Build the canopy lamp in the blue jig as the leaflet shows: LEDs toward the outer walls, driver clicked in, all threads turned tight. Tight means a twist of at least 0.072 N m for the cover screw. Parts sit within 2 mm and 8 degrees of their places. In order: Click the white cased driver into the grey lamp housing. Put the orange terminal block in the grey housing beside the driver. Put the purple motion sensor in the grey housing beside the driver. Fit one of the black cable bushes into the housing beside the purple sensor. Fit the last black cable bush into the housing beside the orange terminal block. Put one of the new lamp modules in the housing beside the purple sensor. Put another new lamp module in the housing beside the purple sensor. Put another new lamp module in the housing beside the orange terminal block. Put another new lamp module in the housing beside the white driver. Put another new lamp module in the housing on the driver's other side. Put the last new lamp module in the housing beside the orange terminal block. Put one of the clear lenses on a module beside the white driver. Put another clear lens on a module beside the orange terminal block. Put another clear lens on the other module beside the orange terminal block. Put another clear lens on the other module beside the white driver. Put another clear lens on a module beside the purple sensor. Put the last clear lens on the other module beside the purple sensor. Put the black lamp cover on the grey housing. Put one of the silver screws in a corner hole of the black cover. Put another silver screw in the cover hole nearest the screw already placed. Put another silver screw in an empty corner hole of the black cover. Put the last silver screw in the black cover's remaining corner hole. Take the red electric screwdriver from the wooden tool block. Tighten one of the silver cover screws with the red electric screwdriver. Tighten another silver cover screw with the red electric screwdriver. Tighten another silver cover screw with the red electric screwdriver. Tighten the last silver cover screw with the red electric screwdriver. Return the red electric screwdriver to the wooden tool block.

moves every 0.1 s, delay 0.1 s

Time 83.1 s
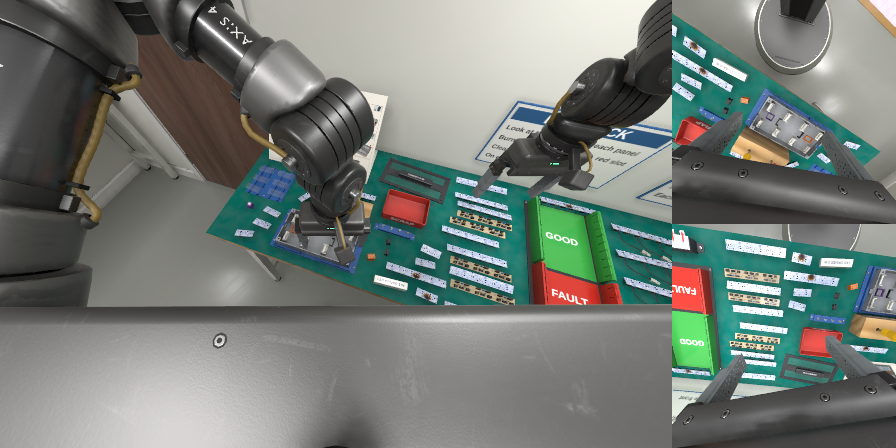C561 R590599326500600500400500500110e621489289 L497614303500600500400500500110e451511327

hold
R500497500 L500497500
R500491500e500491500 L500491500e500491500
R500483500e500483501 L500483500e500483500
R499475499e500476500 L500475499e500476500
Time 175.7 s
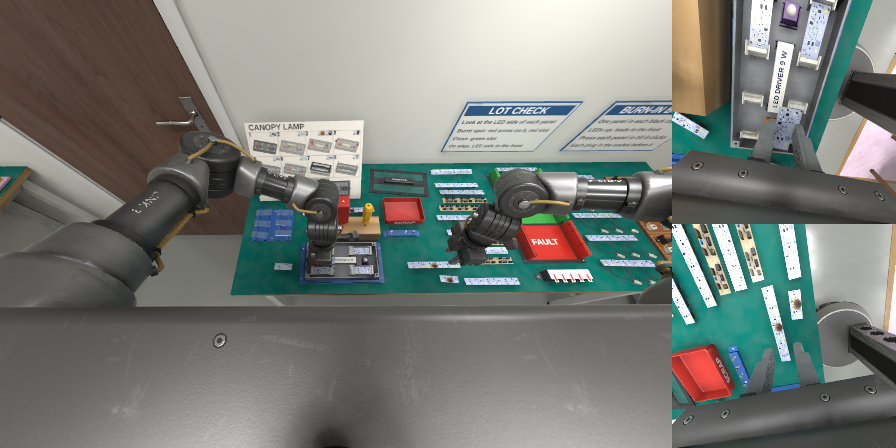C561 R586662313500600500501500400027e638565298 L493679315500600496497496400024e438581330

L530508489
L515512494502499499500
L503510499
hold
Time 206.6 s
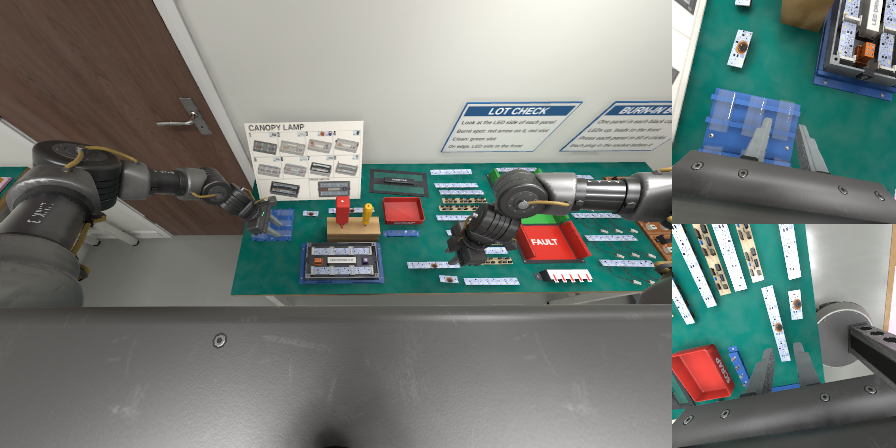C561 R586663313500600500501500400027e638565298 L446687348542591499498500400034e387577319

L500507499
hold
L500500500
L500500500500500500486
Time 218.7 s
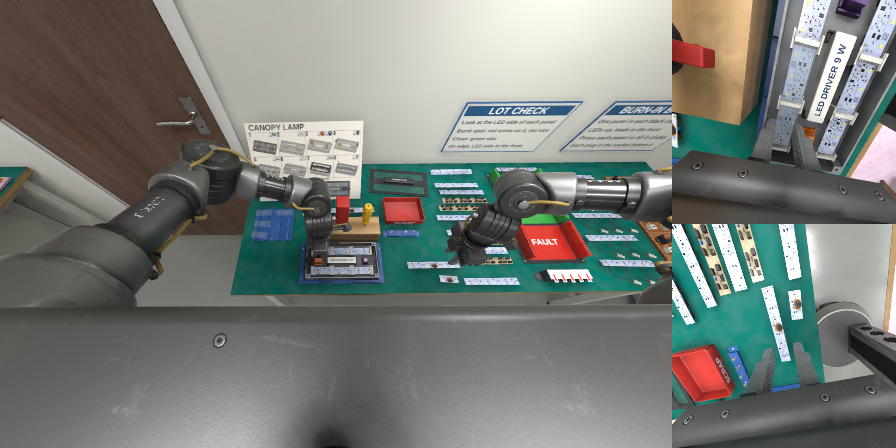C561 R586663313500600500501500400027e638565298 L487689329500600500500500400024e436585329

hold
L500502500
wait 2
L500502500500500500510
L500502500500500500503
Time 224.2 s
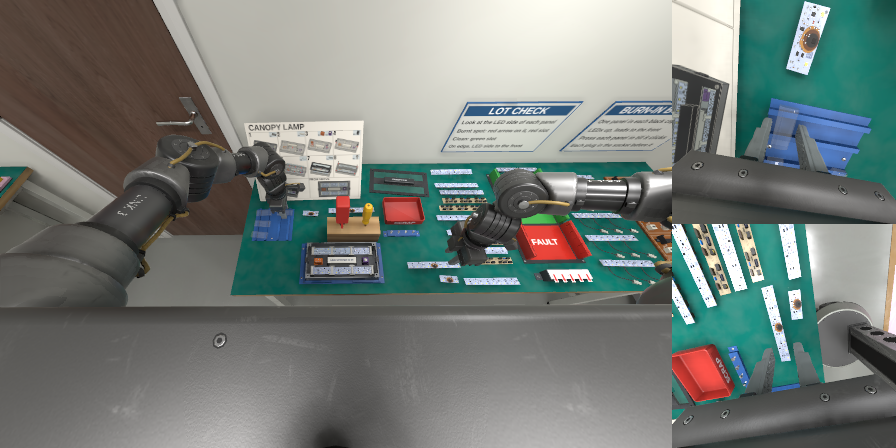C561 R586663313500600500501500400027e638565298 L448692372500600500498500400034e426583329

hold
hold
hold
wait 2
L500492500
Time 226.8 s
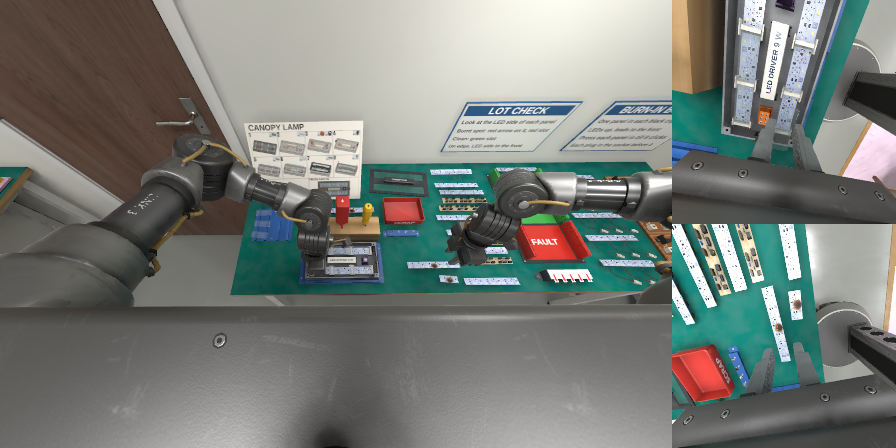C561 R586663313500600500501500400027e637565298 L486680312500600500500500400024e433583330

hold
hold
L500500500
hold
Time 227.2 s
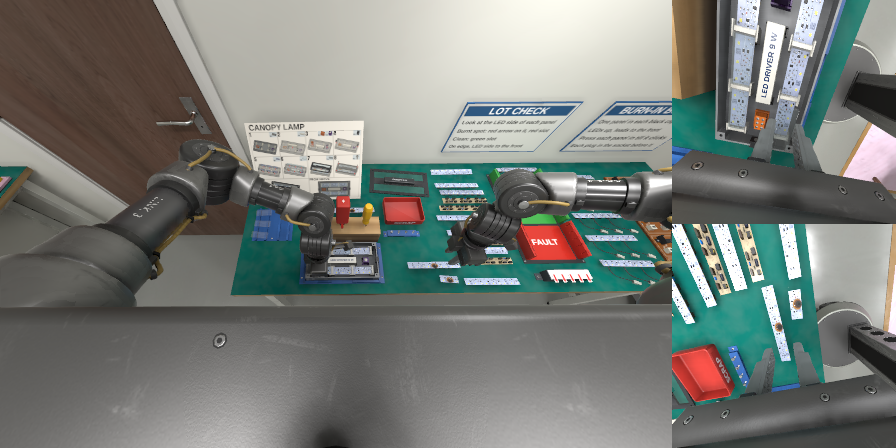C561 R586663313500600500501500400027e638565298 L487681311500600500500500400024e436585329

hold
hold
L499511501
L499521501
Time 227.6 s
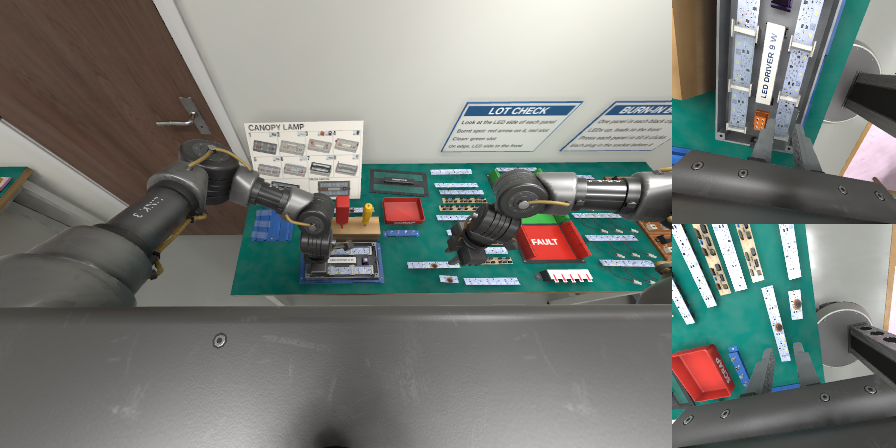C561 R586663313500600500501500400027e638565298 L487682311500600500500500400024e435585329

L499520500
L500511500
L500506500
L500506500
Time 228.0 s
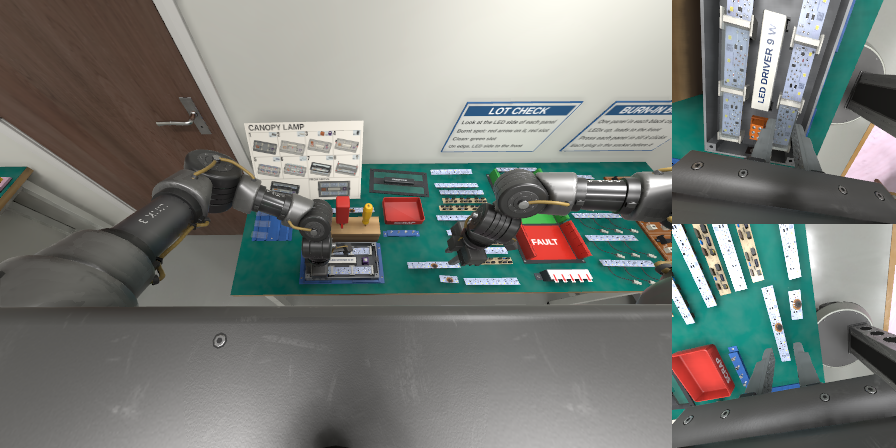C561 R586663313500600500501500400027e638565298 L487689311500600500500500400024e435589327

hold
hold
hold
L500503500500500500510
L500503500500500500503
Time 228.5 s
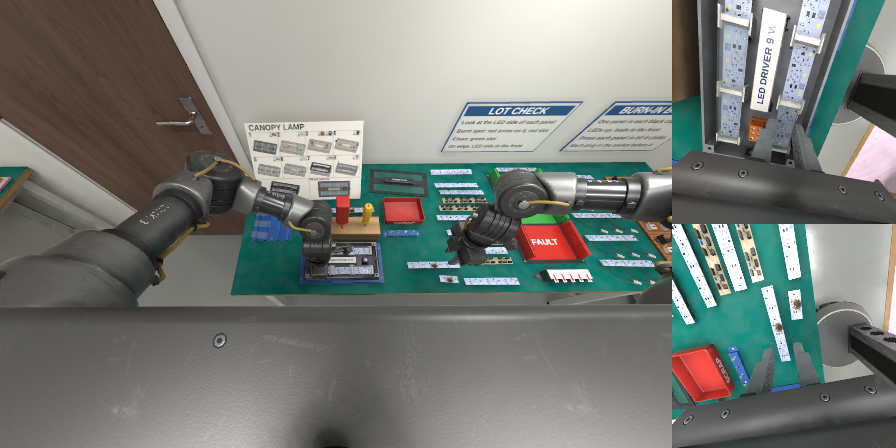C561 R586663313500600500501500400027e638565298 L487689311500600500500500400024e436590327

hold
hold
hold
hold
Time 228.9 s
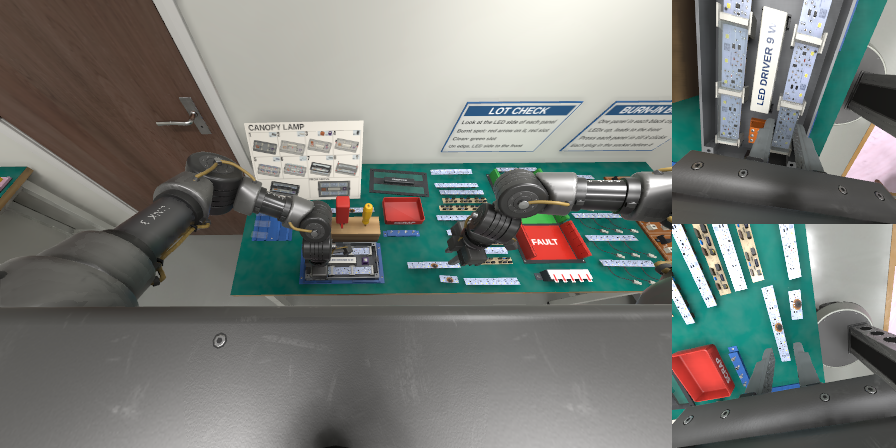C561 R586663313500600500501500400027e638565298 L487690311500600500500500400027e436590326

hold
L500498500
L500495500
L500485500
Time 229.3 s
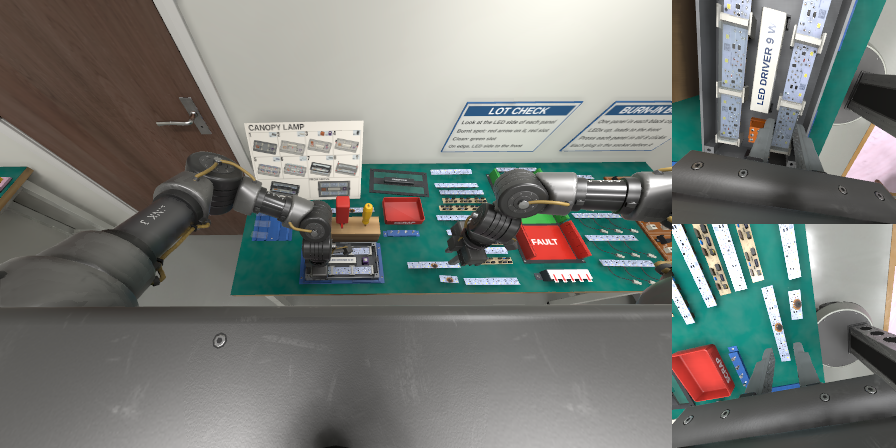C561 R586663313500600500501500400027e638565298 L487690311500600500500500400027e436590327

L498476501500500500507e498481509
L488471507
L476475513500501500500
L464484521
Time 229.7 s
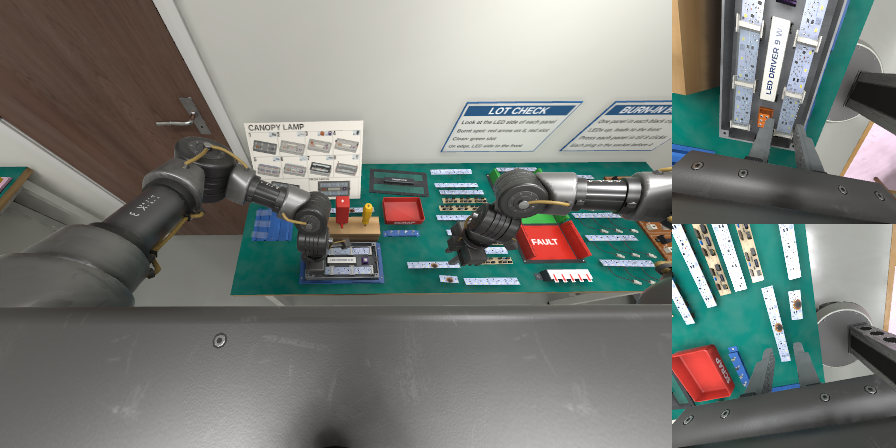C561 R586663313500600500501500400027e637565298 L483680313500600501500501400034e433584330

L455493526499502500500
L449498529499503500500
L449498529500503500500
L450498529500503500500
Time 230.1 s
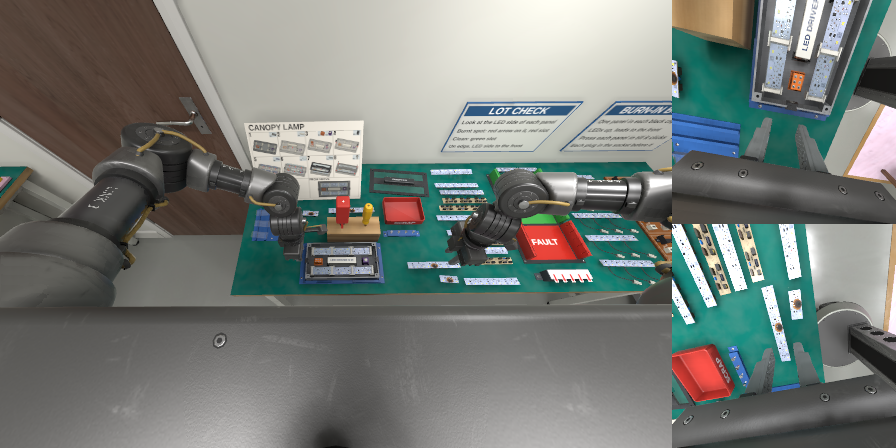C561 R586663313500600500501500400027e638565298 L466677323500600500497500400034e416577330

L451498529
L450498529500502500500
L450498529500503500500
L450498529501503500500
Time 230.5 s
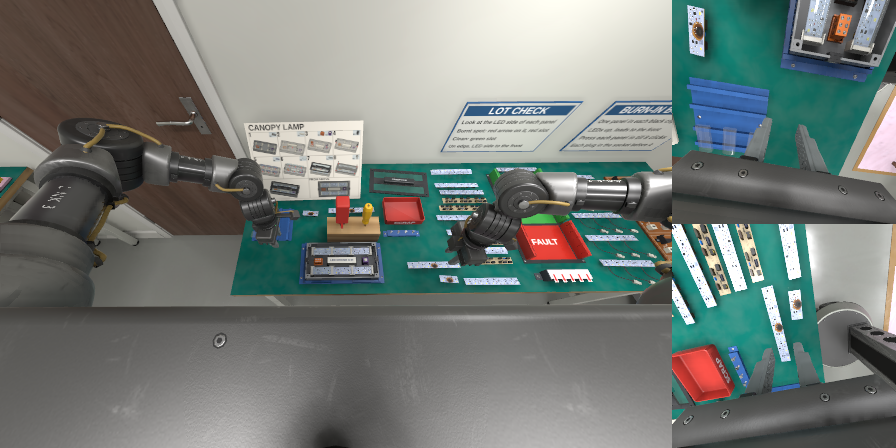C561 R586663313500600500501500400027e638565298 L445676335500600499493499400034e398571327

L452499528501503500500
L461502522
L474504516500501500500
L487504508
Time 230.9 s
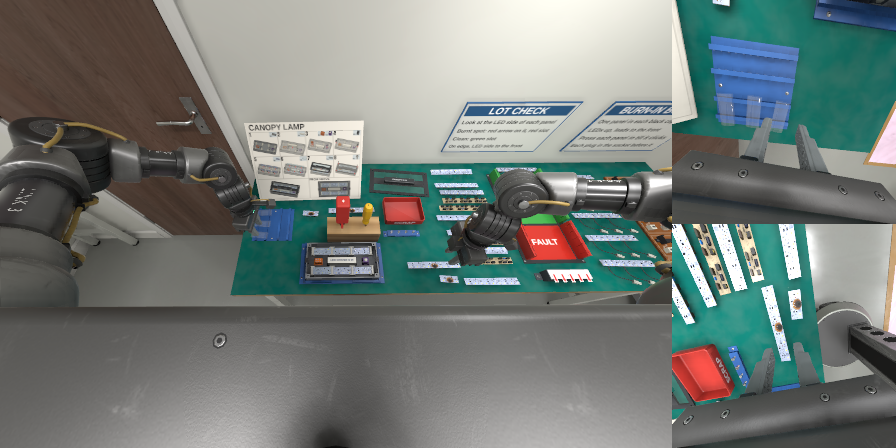C561 R586663313500600500501500400027e638565298 L428676346500600500490500401034e388568322

L496503503
hold
hold
hold
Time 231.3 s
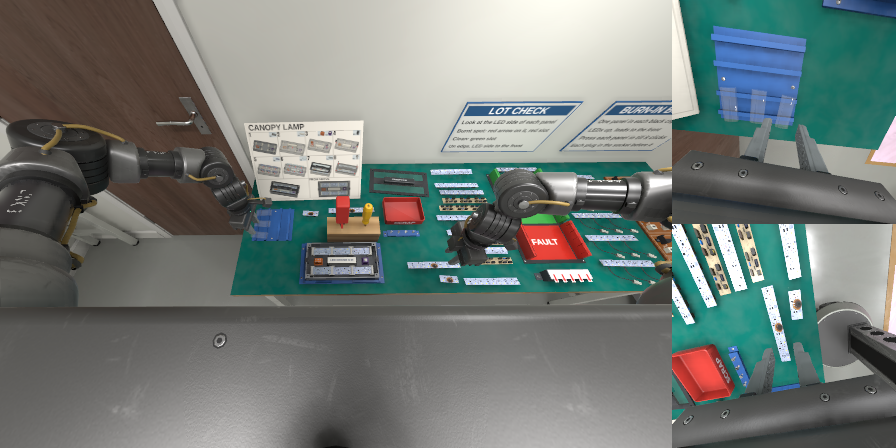C561 R586663313500600500501500400027e638565298 L426677347500600500490500401034e386568322

L500518499e508510502
L501535498500501501500
L501538498
L501528500
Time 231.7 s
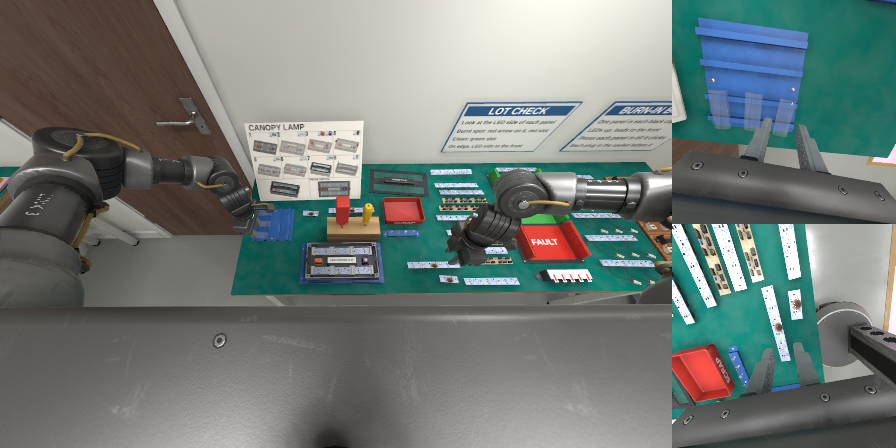C561 R586663313500600500501500400027e638565298 L426687347500600500489500401034e389572322

L500516500
L499507499
hold
L500500500
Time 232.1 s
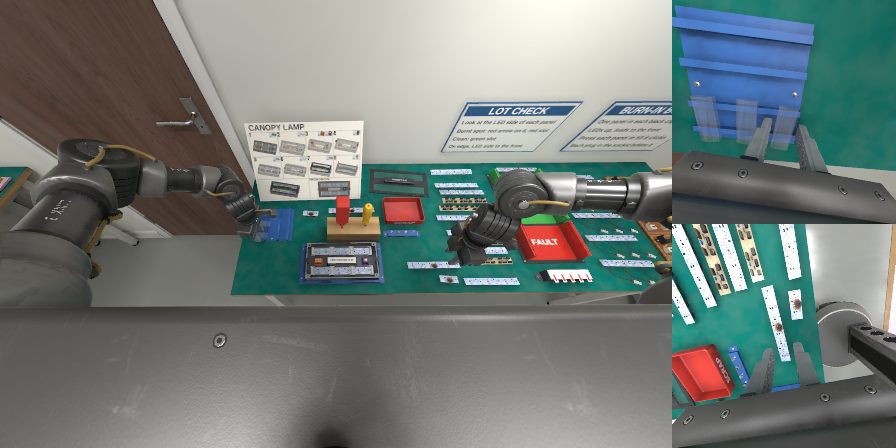C561 R586663313500600500501500400027e638565298 L426692347500600500489500401034e392578322

L500500500500500500486
hold
L500500500
hold
hold
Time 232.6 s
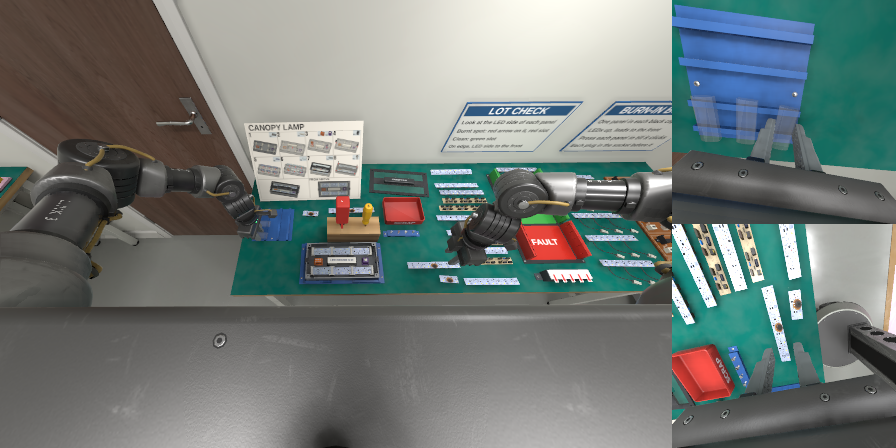C561 R586663313500600500501500400027e638565298 L426693347499600500489500401024e392578322

hold
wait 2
L500492500
L501483499
L504470498
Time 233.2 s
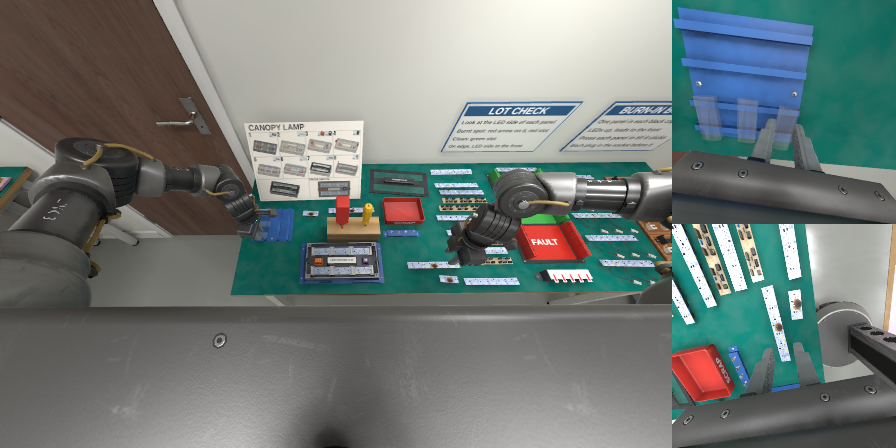C561 R586663313500600500501500400027e638565298 L426691347500600500489500401024e392577322

L510463495
L524470489500499500500
L538484483499498500500
L548496478499498500500
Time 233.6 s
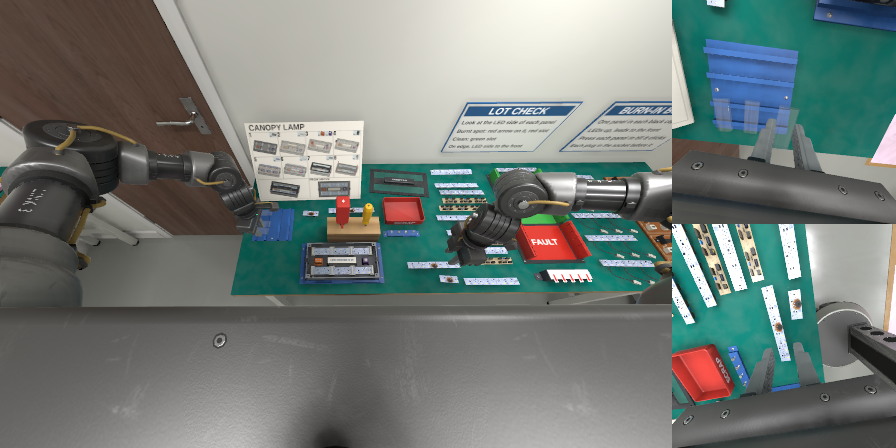C561 R586663313500600500501500400027e638565298 L433678344500600500490500401024e390569323

L552499477500498500500
L553500476500498500500
L552500477500498500500
L553500476500498500500e544509511
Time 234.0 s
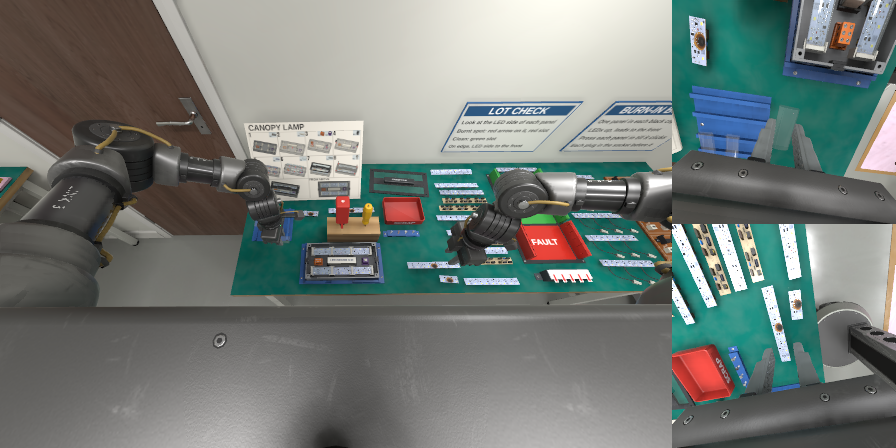C561 R586663313500600500501500400027e638565298 L454678334500600500493500400024e402573327

L552500476500497500500
L552500476
L552500476499498500500
L552500477500498499500
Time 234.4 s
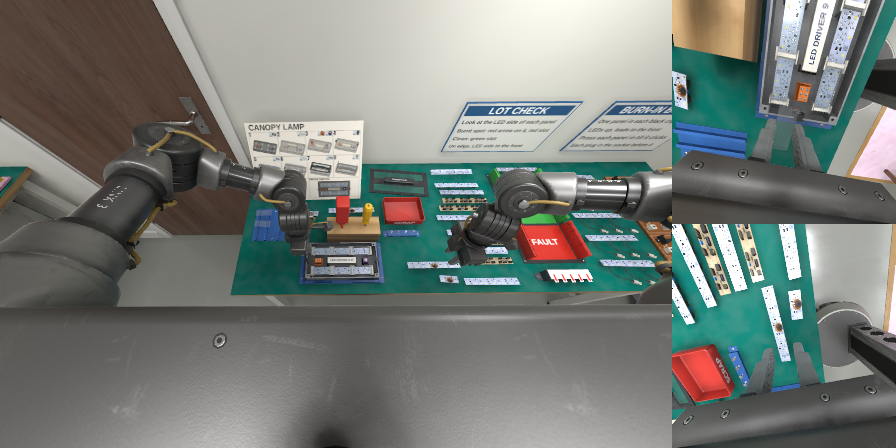C561 R586663313500600500501500400027e638565298 L475678324500600500496500400024e420577331

L552500477500498499500
L552500476500498500500
L550501477500498500500
L536506484
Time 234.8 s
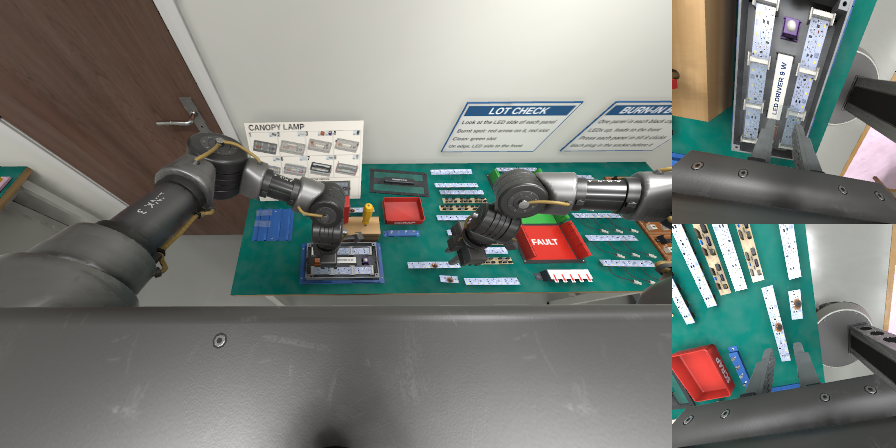C561 R586663313500600500501500400027e638565298 L496678315500600500499500400024e441582330

L520512491500499500500
L506510497
L501505499
hold
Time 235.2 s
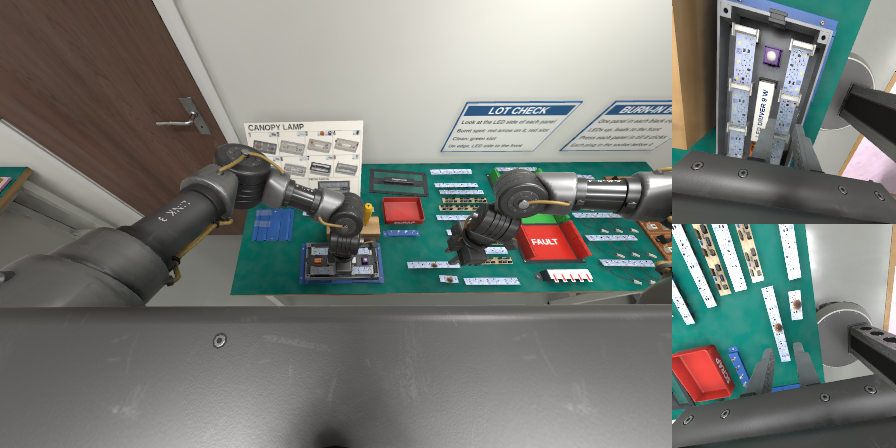C561 R586663313500600500501500400027e638565298 L504681311500600500500500400024e452585327

hold
hold
hold
L499511500
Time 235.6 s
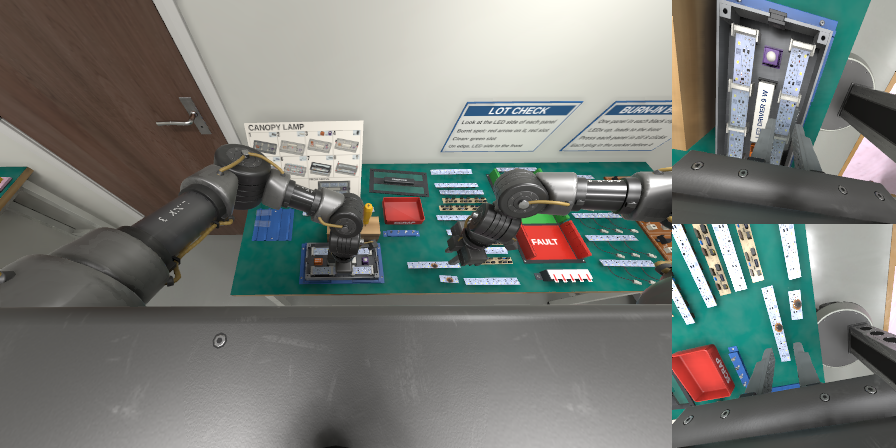C561 R586663313500600500501500400027e638565298 L504682311500600500500500400024e452586327

L499521499
L499520499
L501511500
L500506500
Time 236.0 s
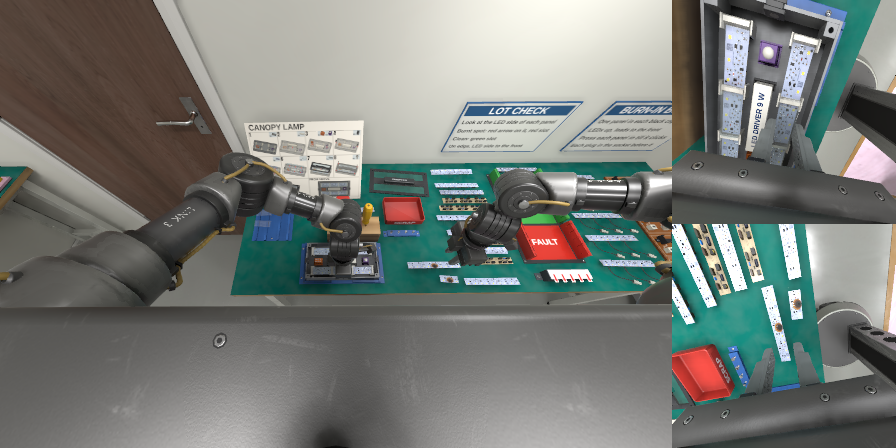C561 R586663313500600500501500400027e638565298 L504688311500600500500500400024e452589325

L500506500
hold
hold
hold
L500503500500499500510
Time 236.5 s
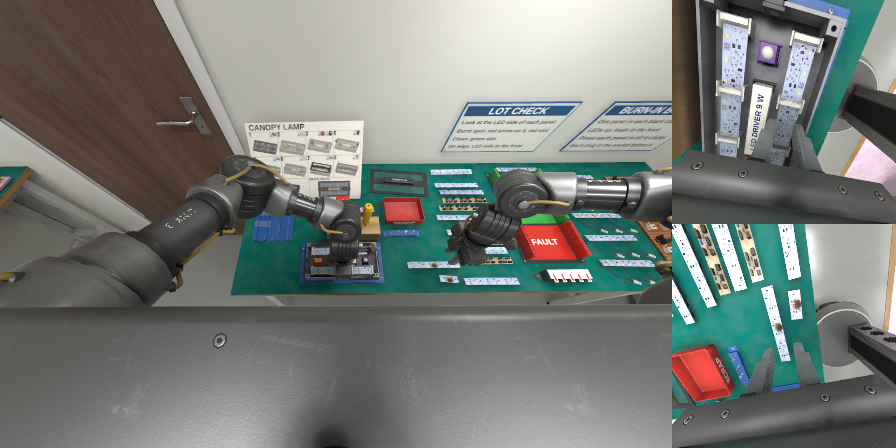C561 R586663313500600500501500400027e638565298 L504689311500600500500500400024e453590325

L500503500500499500503
hold
hold
hold
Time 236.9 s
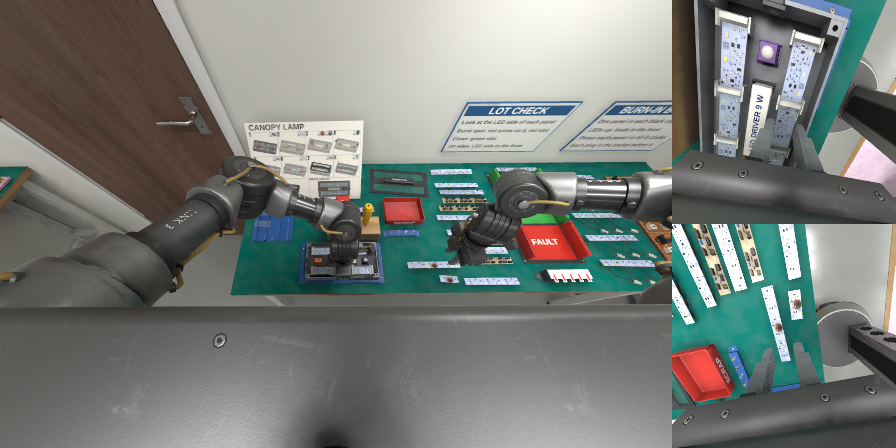C561 R586663313500600500501500400027e638565298 L504690311500600500501500400027e452591324

hold
hold
L500498500
L500495500
L500485500
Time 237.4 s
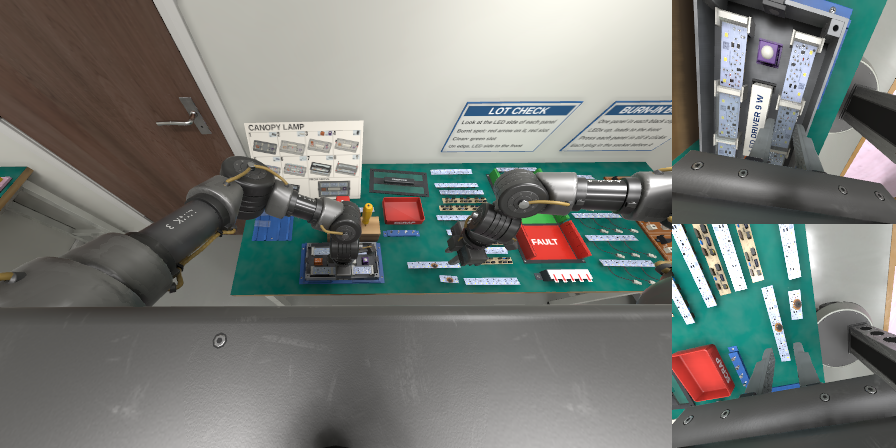C561 R586663313500600500501500400027e638565298 L504690311500600500501500400027e452591324

L498476500500500500507
L488472502
L476475505
L462484508500501500500
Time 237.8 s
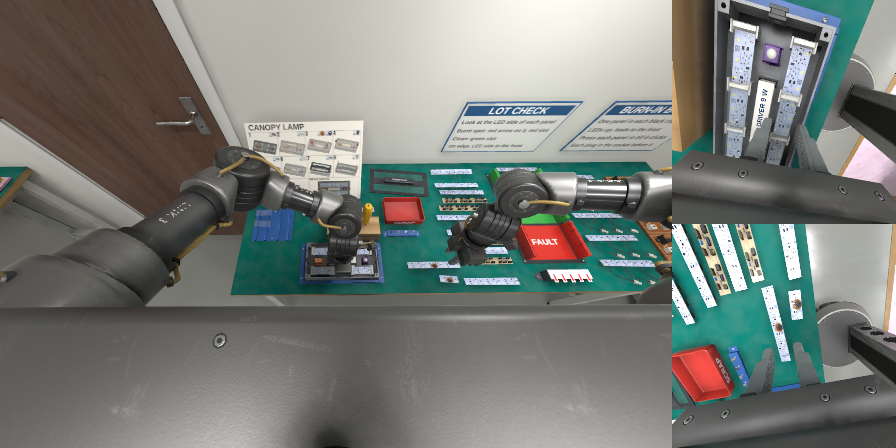C561 R586663313500600500501500400027e638565298 L502682311500600500501500400034e450586327

L452493509
L446498510
L446499510
L446499511e448489499
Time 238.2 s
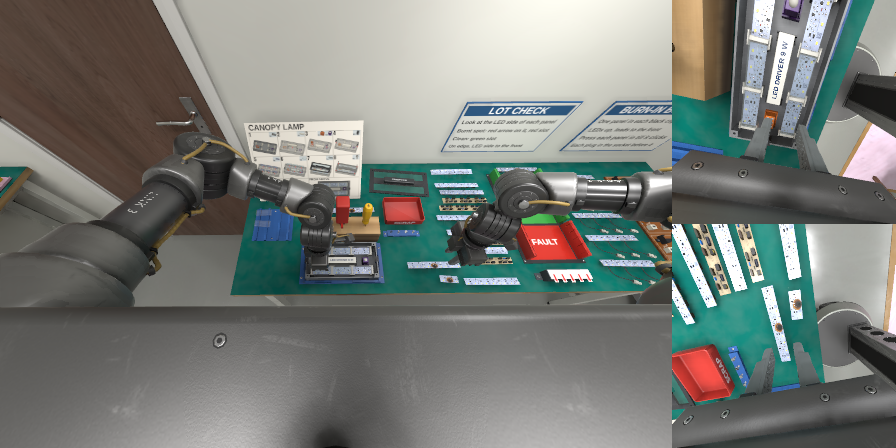C561 R586663313500600500501500400027e638565298 L485677315500600500500500400034e432581330

L447499511
L448499513500501500500
L450499515
L453499520
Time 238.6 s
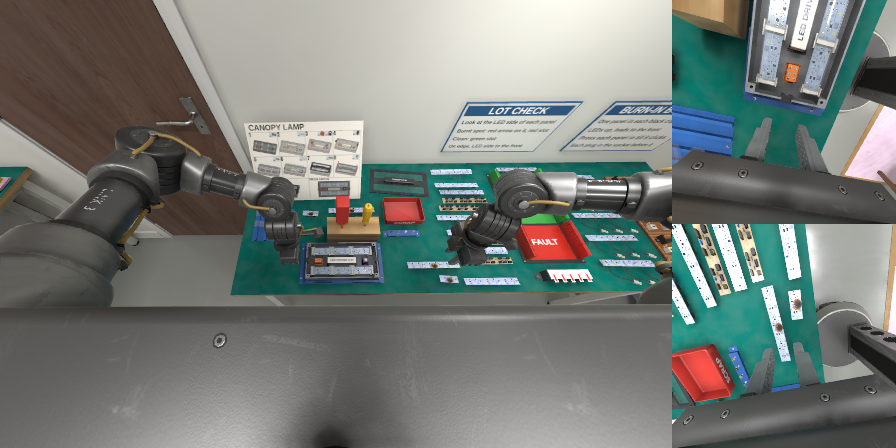C561 R586663313500600500501500400027e638565298 L463677320500600500500500400034e410577329

L456499525
L461499531
L466498535
L469498541
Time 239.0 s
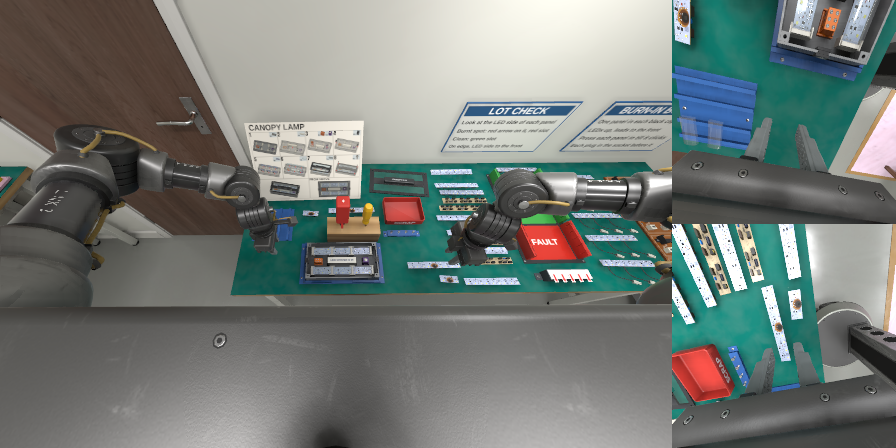C561 R586663313500600500501500400027e638565298 L445676330500600500499500400034e395572325

L472499544
L473498547
L475499546
L480501537
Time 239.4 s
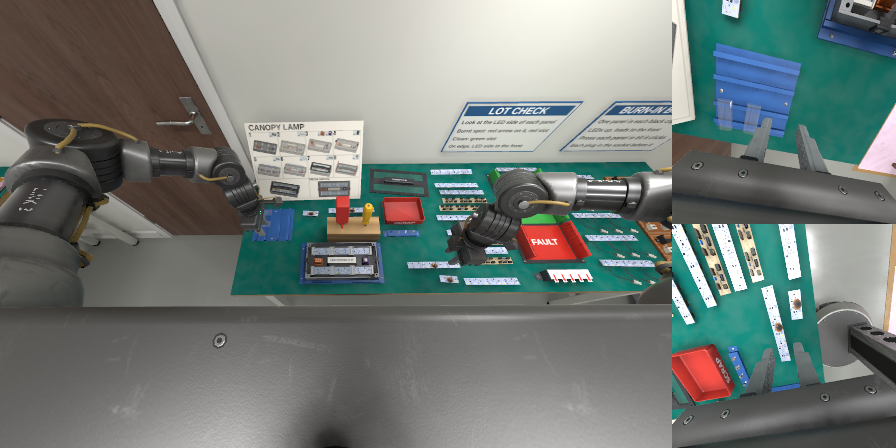C561 R586663313500600500501500400027e638565298 L433676347500600500499500400034e391569324

L486503526
L493504514
L498503504
L500502500
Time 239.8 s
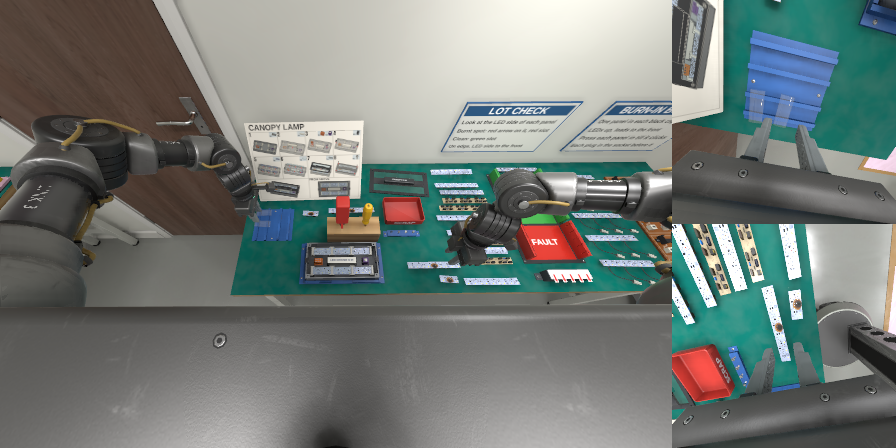C561 R586663313500600500501500400027e638565298 L427677359500600499499500400034e393569325

hold
L500501500
hold
hold
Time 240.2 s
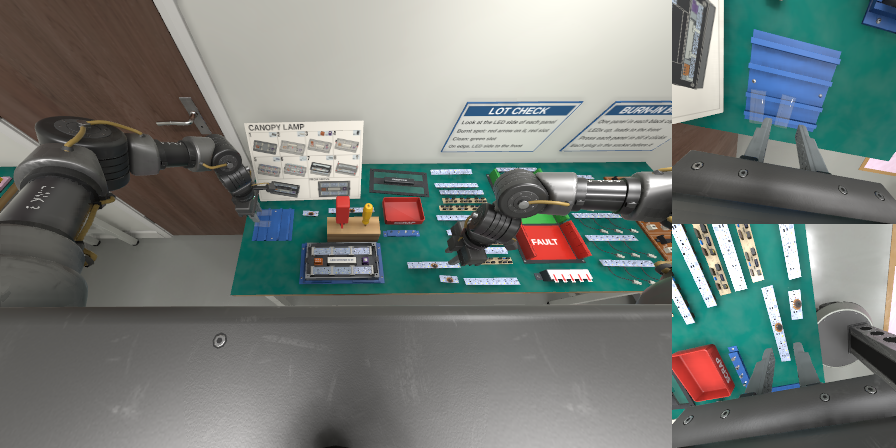C561 R586663313500600500501500400027e638565298 L427677359500600500499500400034e394569325

hold
L501518499500502500500
L501535498500504500500
L501539498
L500528500
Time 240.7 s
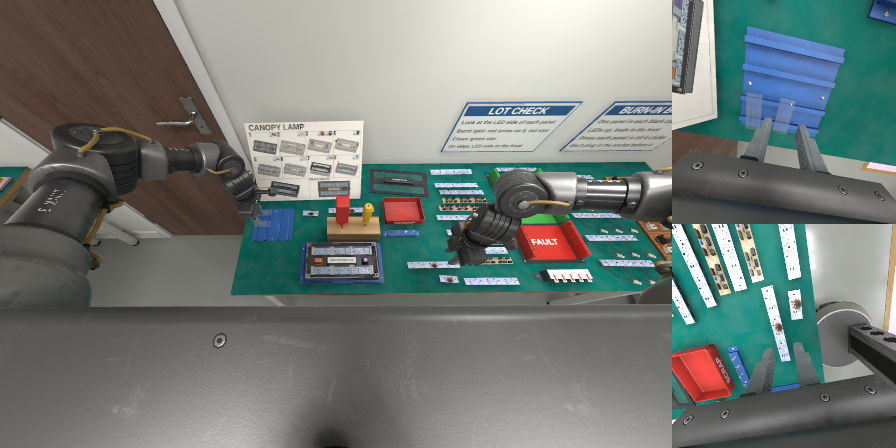C561 R586663313500600500501500400027e638565298 L427684359500600499497500400034e396574325

L500515500
L500506499
L500501500
L500501500
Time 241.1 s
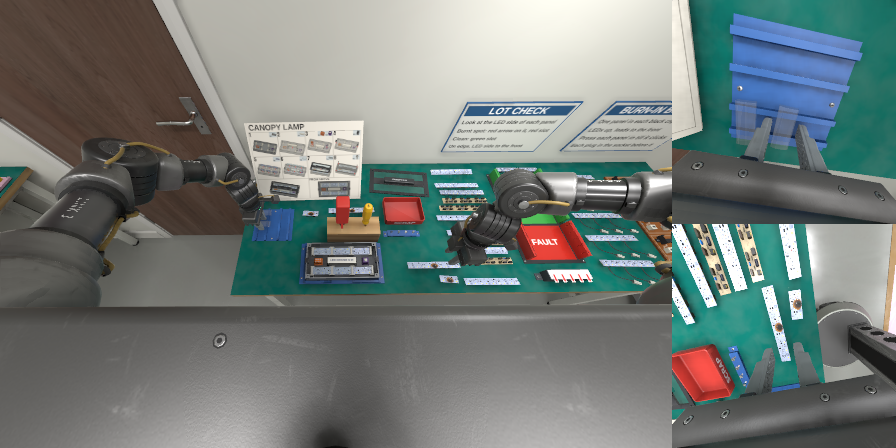C561 R586663313500600500501500400027e638565298 L427692359500600500496500400034e400579324

hold
hold
L500500500500500500486
hold
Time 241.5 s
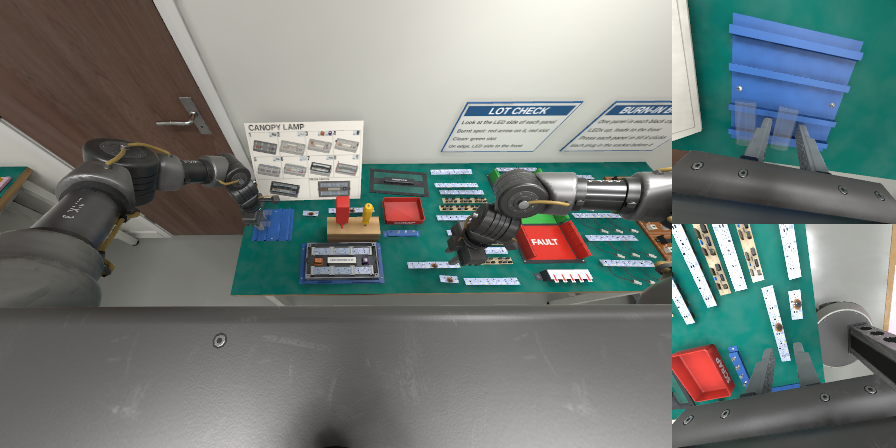C561 R586663313500600500501500400027e638565298 L427692359500600500496500400034e400580324

hold
hold
hold
hold
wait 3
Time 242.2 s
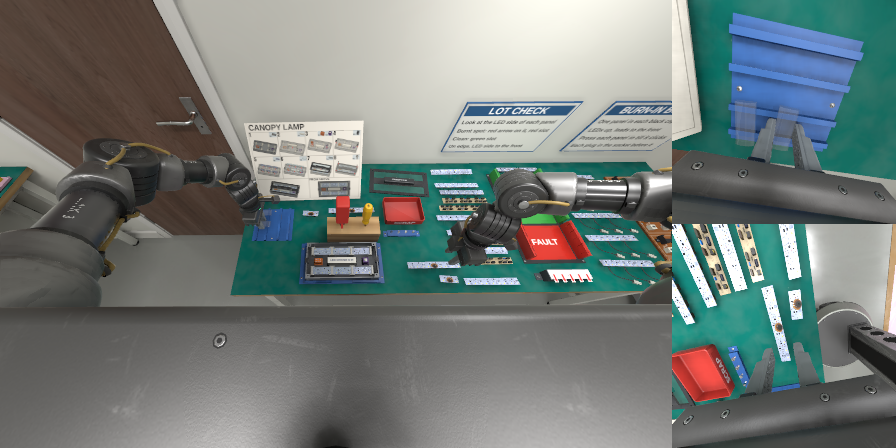C561 R586663313500600500501500400027e638565298 L427693359500600500496500400024e400580324

hold
L500492500
L500482499
L502470496
L506464491e487472503
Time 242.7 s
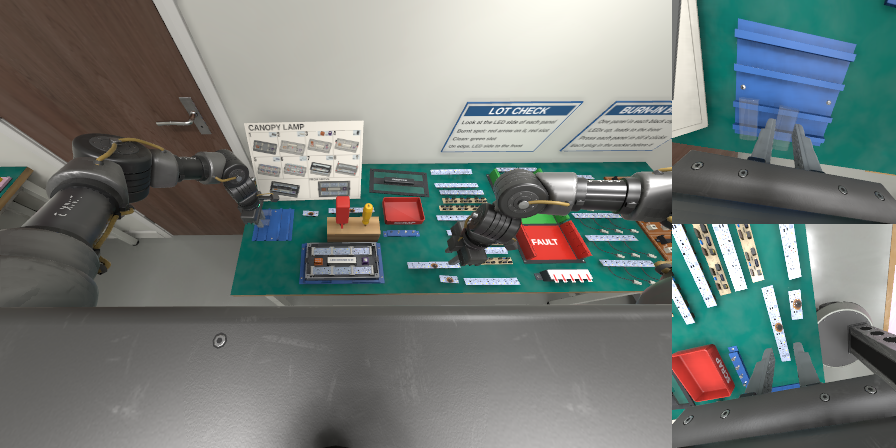C561 R586663313500600500501500400027e638565298 L427688358500600500496500400024e398577324

L513471480
L521484467500499500500
L528495458500498500500
L530498455499498500500
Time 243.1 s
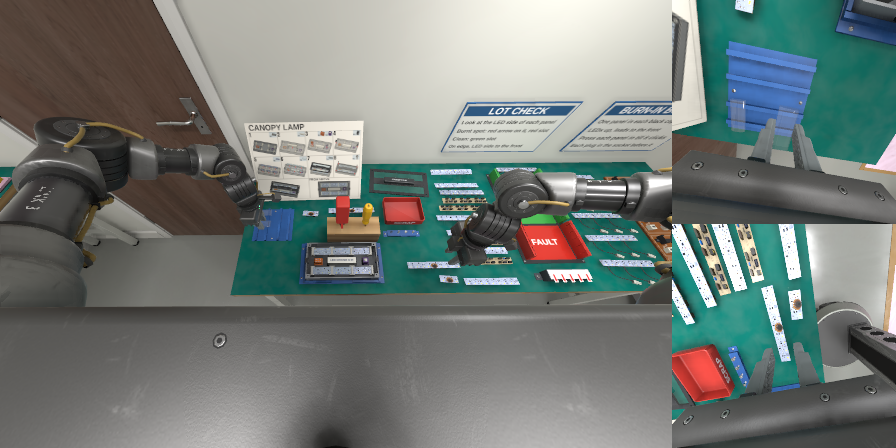C561 R586663313500600500501500400027e638565298 L434678349500600501497501400024e393569325

L531500456499498500500
L533500459
L537501463500498500500
L540501467
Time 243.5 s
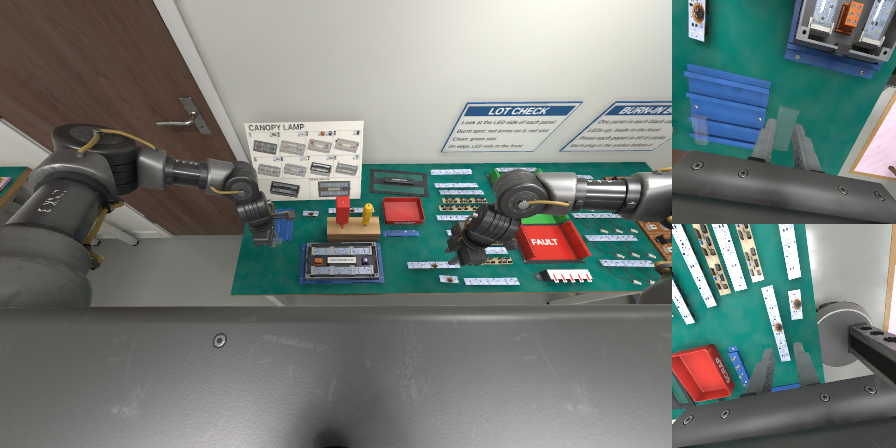C561 R586663313500600500501500400027e638565298 L447678332500600500499500400024e396573325

L543500473
L545500478
L550500483499500500500
L552500488
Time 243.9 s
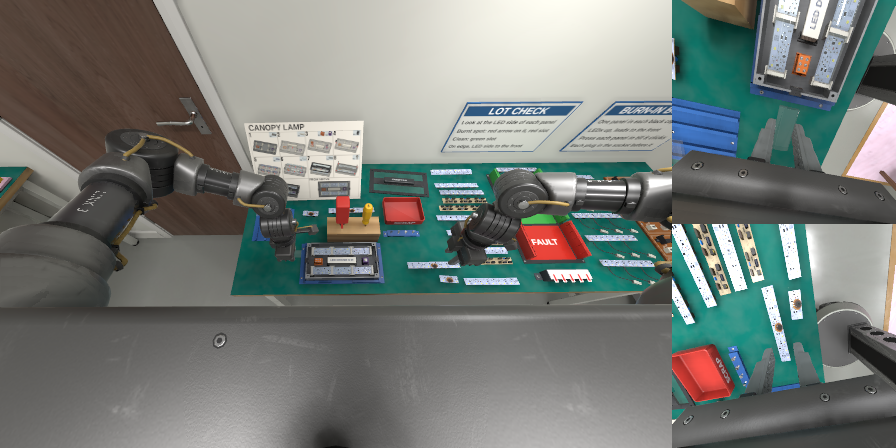C561 R586663313500600500501500400027e638565298 L464678321500600500500500400024e409578328

L553500490e555506506
L554500491
L554499492
L555499491
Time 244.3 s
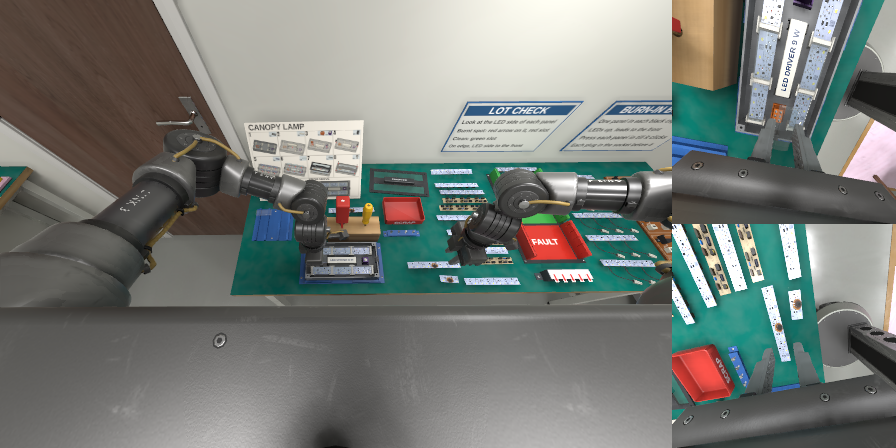C561 R586662313500600500501500400027e638565298 L486678317500600500500500400024e431580331

L554500491
L554500491
L553500491
L552501491
